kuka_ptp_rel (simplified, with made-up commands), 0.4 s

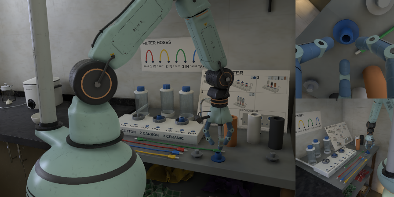R joints 22 37 117 4 21 -64, 402 -162 69, 1 0 -100, 78 62 1, 36, tips 0 -26 147, 22 13 147, -23 13 147. Torso joints 318. Base. Camera -372 -605 495, 66 70 -27, 71 -70 -6

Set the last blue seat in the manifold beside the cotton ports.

PTP_REL {A1 -0.47, A2 4.61, A3 -0.66, A4 0.76, A5 -3.97, A6 -0.36}
GRIP(36.9)
